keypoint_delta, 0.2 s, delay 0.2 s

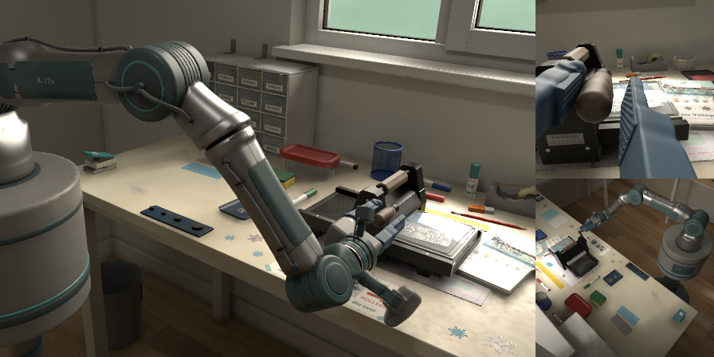R 246 421 849, 62 -4 78, 74 33 -58, 35. Base. Camera 558, 1 38 93, 100 -4 0

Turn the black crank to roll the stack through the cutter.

R495422505509572491498487501 B500500500
